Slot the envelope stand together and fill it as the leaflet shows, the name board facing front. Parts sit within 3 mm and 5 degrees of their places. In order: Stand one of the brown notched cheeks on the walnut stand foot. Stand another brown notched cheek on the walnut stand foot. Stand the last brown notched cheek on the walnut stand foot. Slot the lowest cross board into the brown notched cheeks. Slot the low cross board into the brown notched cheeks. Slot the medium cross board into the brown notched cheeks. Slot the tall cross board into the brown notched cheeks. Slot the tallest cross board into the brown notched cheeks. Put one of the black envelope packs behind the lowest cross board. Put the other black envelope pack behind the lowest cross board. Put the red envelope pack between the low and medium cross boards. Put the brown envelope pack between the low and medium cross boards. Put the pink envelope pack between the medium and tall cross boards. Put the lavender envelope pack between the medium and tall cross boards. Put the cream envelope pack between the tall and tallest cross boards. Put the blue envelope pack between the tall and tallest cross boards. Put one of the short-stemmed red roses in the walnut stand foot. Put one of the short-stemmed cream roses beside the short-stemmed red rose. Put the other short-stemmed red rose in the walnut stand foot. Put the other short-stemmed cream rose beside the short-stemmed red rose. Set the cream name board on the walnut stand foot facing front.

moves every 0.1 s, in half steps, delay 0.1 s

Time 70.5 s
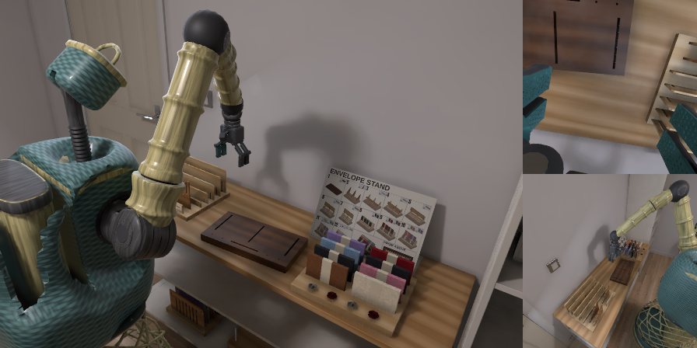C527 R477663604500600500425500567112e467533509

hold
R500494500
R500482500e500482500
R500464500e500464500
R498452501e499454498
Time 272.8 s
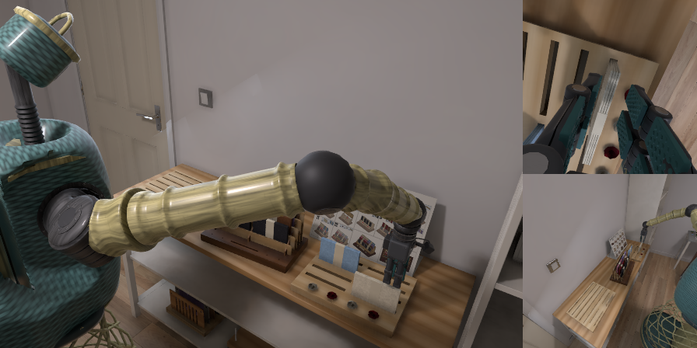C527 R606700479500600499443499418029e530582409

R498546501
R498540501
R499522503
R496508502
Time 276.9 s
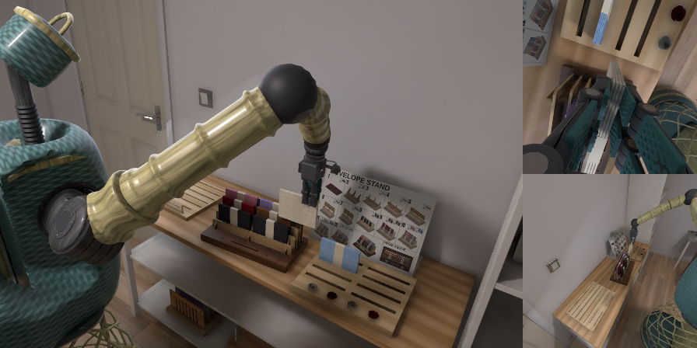C527 R545667541499600499447499415012e513550442

R426466573500498500500e472478554
R428466573e471480555
R428464573e471480555
R427464572500498500500e470482553
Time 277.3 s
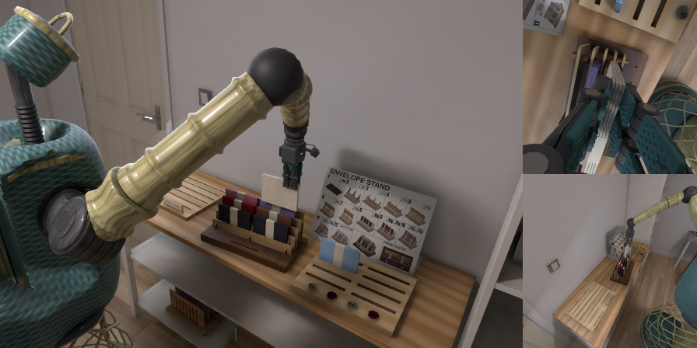C527 R530659556500600499448499415012e507544454

R427464572
R427468572501498502500
R428468573
R429472571
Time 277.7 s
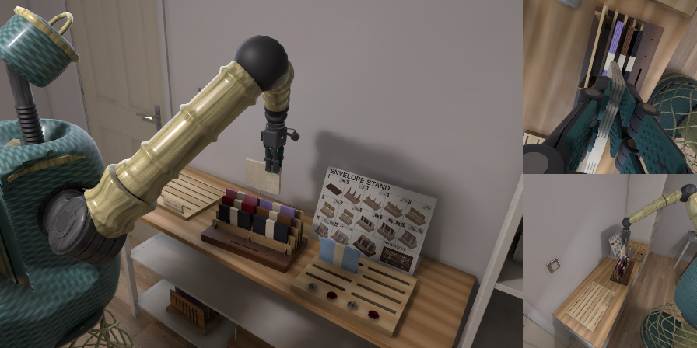C527 R515652572500600499449499414012e500541466

R436492562500498500500
R446516552
R468542533e497520540
R486556517
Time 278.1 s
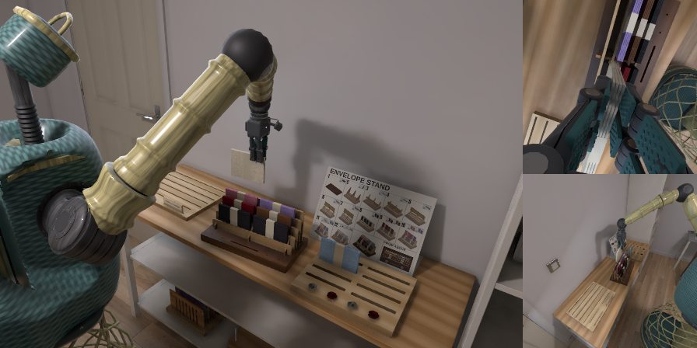C527 R501650585500600498449498414012e493540479

R497550504
R497530499
R497514499
hold
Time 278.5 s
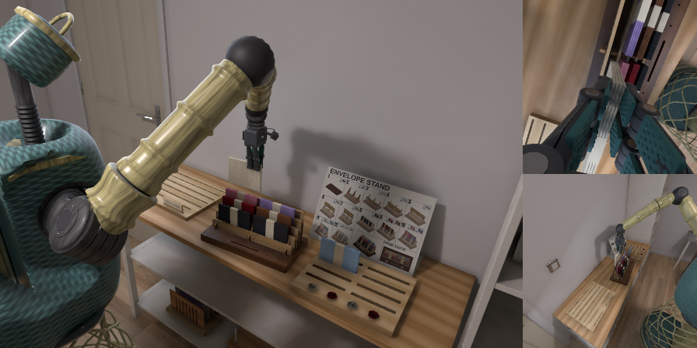C527 R499660588500600498449498414012e494544484

hold
hold
R499498498
hold
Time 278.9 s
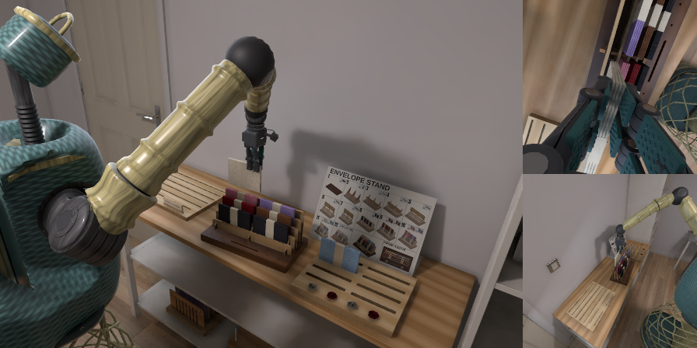C527 R499660588500600499450499414012e494544484

hold
R502500499
hold
hold
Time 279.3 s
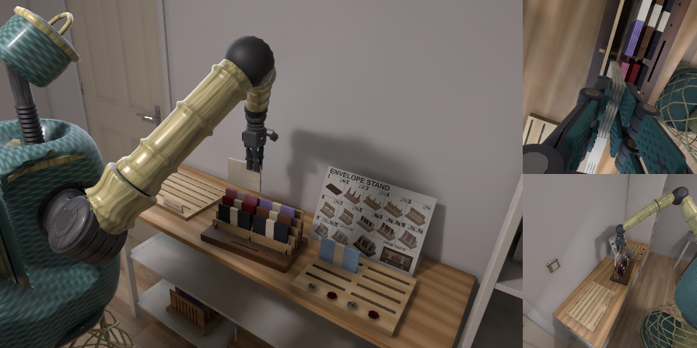C527 R499660587500600499450499414012e494544484

hold
R498508501
R500520500
R500530500
R500530500
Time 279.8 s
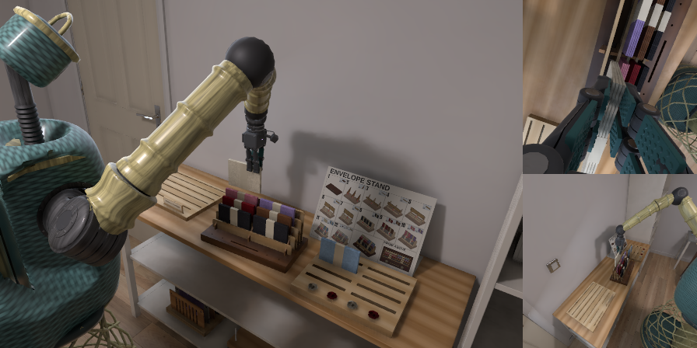C527 R500662587500600499450499414012e494545485

R500528500
R500524500
R499522498
R499524498
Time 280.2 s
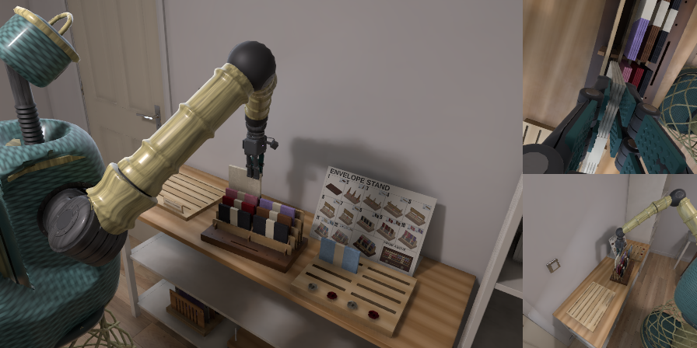C527 R500669587500600499449499414012e495547487

R498536501
R498548501
R500556500501500502500e515530515
R500554500e517530514
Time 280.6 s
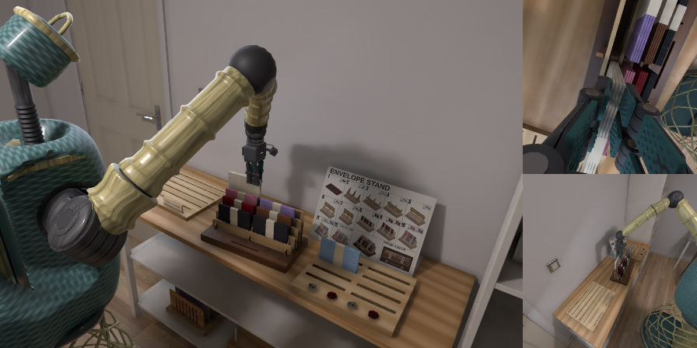C527 R500676587500600498450498414012e496550490

R502540499e509522513
R500526500e503512510
Re500506504
R497502499
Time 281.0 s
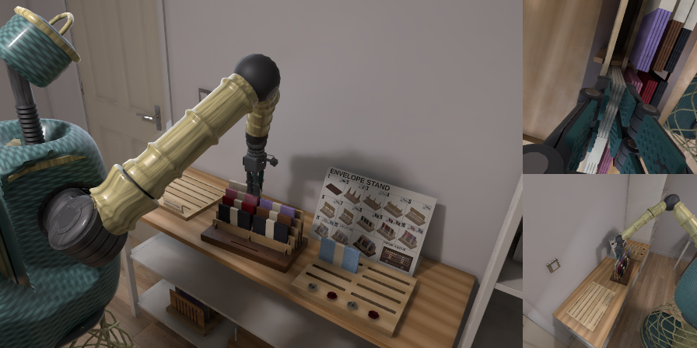C527 R500686587499600499450499414012e498555493

hold
hold
hold
R500502500500500500511
hold
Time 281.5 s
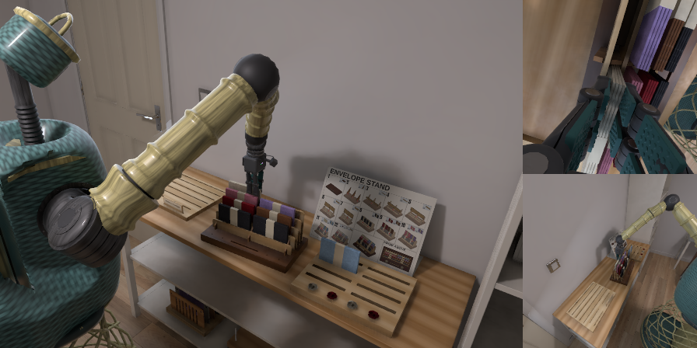C527 R500686587499600499450499414012e498555493

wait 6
R500500500
hold
hold
R500486500
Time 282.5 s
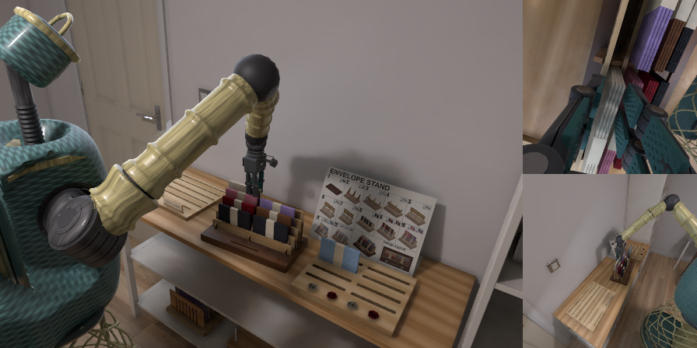C527 R500686587499600499450499414023e498555493

R500466500
R500436500
R504416498
R521416484e502466453
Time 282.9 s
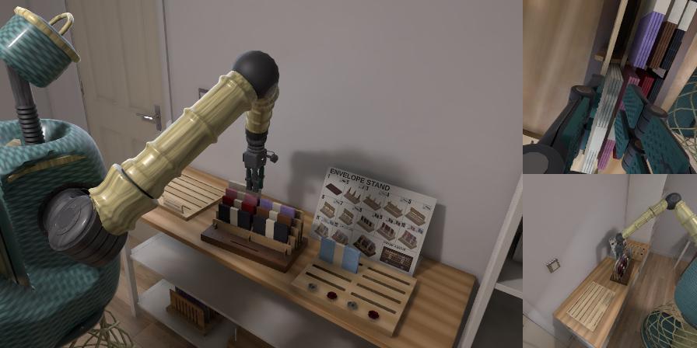C527 R500679587499600499450499414023e497552490

R544432467e515476444
R567468452500502500500e527492442
R579502445500502500503e535508447
R582520441498502501500e537516450
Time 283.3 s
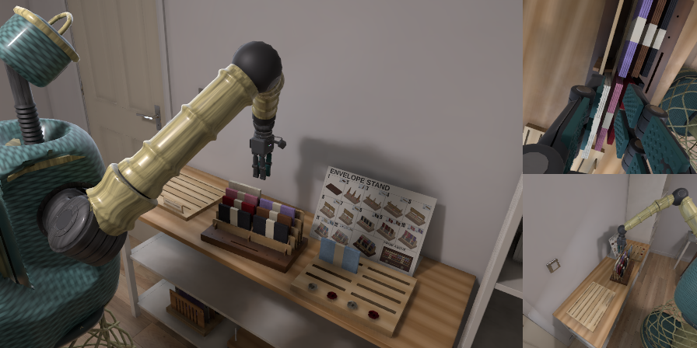C527 R509665581499600500449500414023e499546479

R582522441e537518450
R582524441499502498500e535518451
R582524441e533520452
R583522439500504500500e532520450
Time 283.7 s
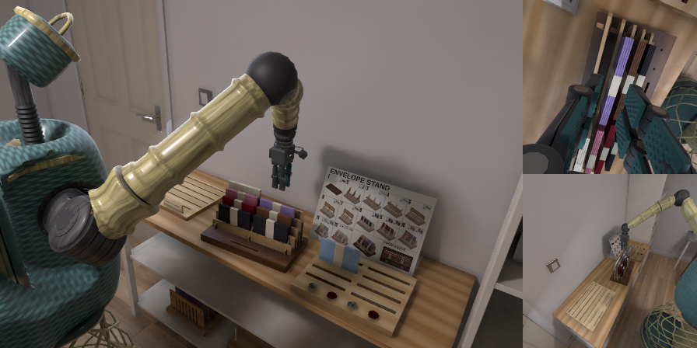C527 R526669568499600499448499415026e508550468

R583522439e530520451
R582522441499502498500e528522455
R580522442499502498503
R580522442
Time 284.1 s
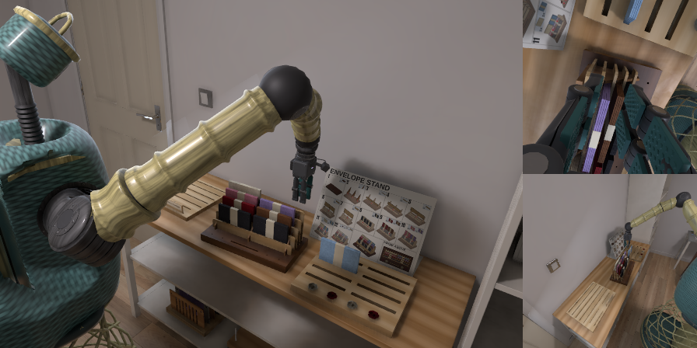C527 R544675555499600500446499416026e515555457

R582522441500502500500
R582522441
R582522441501502497500e525532459
R580522442501502497500
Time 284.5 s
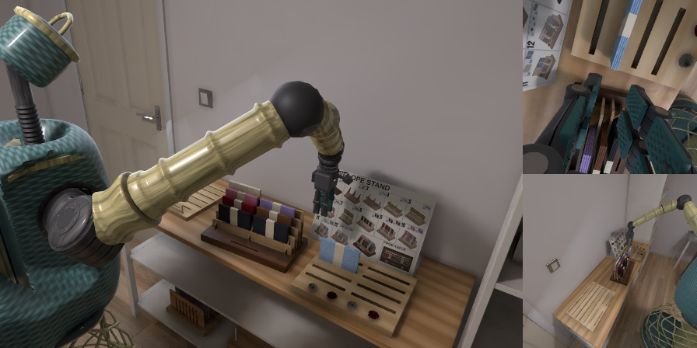C527 R562680542498600500445499416029e520561448

R578524442499502498503
R575534445499502498500
R565546453
R544558469500502500500
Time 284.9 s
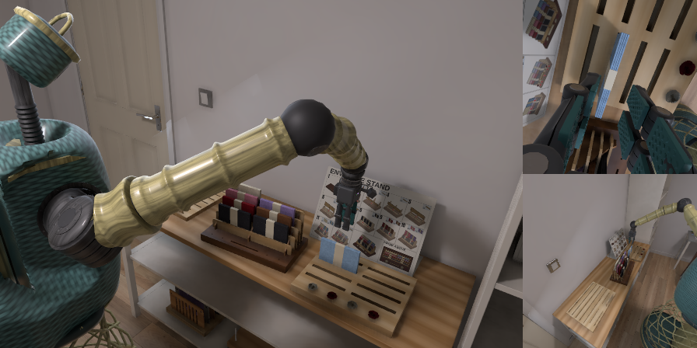C527 R579685530499600500444499417032e525569441

R524560485e517540502
R508548493e514530504
R501530497
R497512499
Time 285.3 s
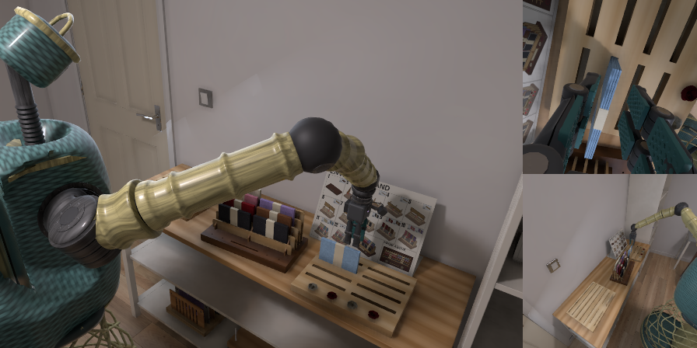C527 R586698525498600500443499418032e529577441

R496504502
hold
hold
hold
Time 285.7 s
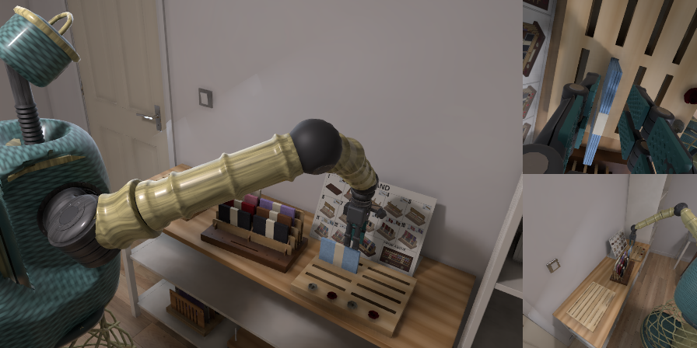C527 R586699525499600500443499418032e529578441

hold
hold
R497498499
hold
R498498501
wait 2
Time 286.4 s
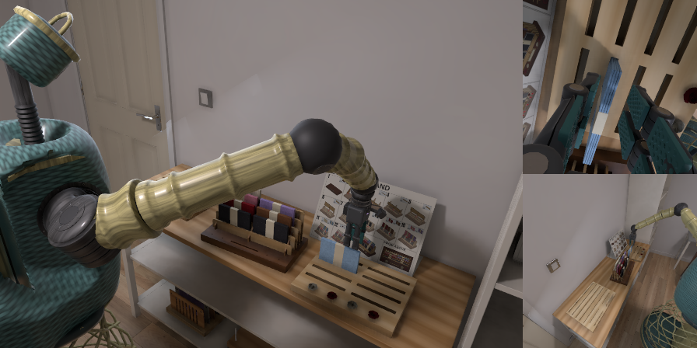C527 R585699525499600500443499418032e529578441

R500512500
R500524500
R500538500499500498500
R500544500
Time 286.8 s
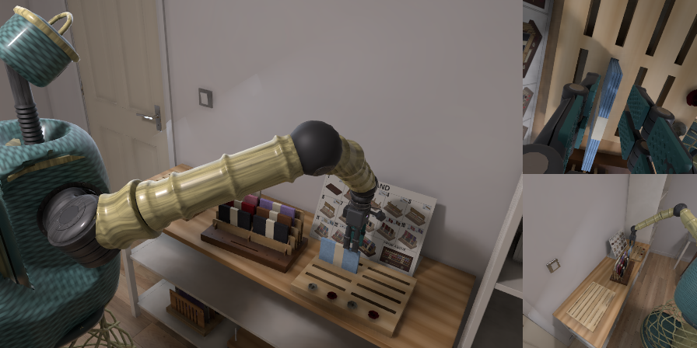C527 R585703525499600500443499418032e530579442

R498536501
R497524499
R500510500
hold
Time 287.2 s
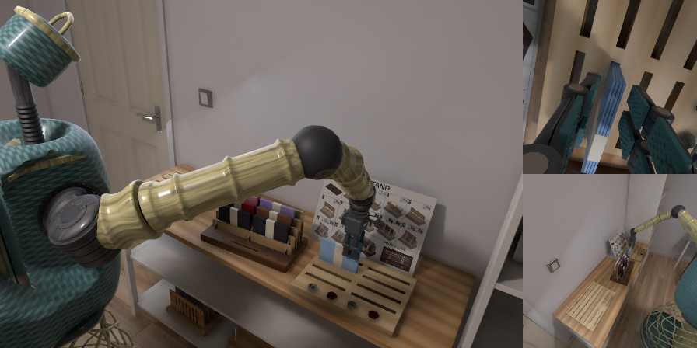C527 R585710525500600499443499418032e531582445

R498498501
R498498501500500500468
hold
hold
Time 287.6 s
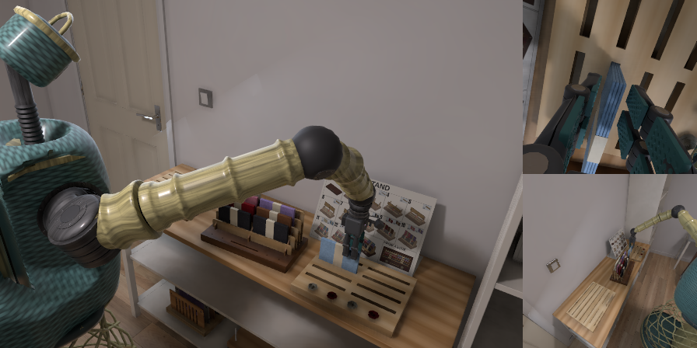C527 R586710525500600499443499418022e531583445

hold
R498498501
R498488501
R500476500
R500462500
